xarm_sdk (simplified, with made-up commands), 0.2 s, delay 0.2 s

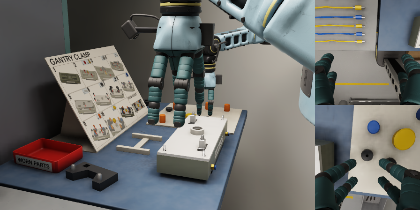R 404 -239 59, 0 0 -100, 17 -98 0, 37, tips 18 -26 131, 19 27 131, -19 27 131, -19 -27 131. L 330 365 238, 0 0 -100, 0 -100 0, 112, tips 19 66 131, 19 -66 131, -19 -66 131, -19 66 131. Base. Camera 200 834 370, 32 -91 -26, -94 -33 0
right.set_servo_cartesian([403.9, -238.8, 58.5, -179.8, -0.1, 10.1])
right.set_gripper_position(284)
right.move_thumb(18.4, -26.4, 131.0)
right.move_index(18.6, 27.1, 131.0)
right.move_middle(-18.6, 27.1, 131.2)
right.move_ring(-18.6, -26.7, 131.1)
left.set_servo_cartesian([329.6, 364.8, 238.2, 179.9, 0.1, 0.1])
left.set_gripper_position(850)
left.move_thumb(18.6, 66.1, 131.0)
left.move_index(18.6, -66.1, 131.0)
left.move_middle(-18.6, -66.1, 131.0)
left.move_ring(-18.6, 66.1, 131.0)
base.move(0.0, 0.0, 0.0)

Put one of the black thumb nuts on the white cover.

right.set_servo_cartesian([404.6, -239.0, 53.0, -180.0, -0.2, 9.9])
right.set_gripper_position(282)
right.move_thumb(18.6, -26.9, 131.0)
right.move_index(18.6, 26.8, 131.0)
right.move_middle(-18.6, 26.8, 131.1)
right.move_ring(-18.6, -26.4, 131.1)
left.set_servo_cartesian([329.3, 364.9, 238.2, 180.0, 0.0, 0.0])
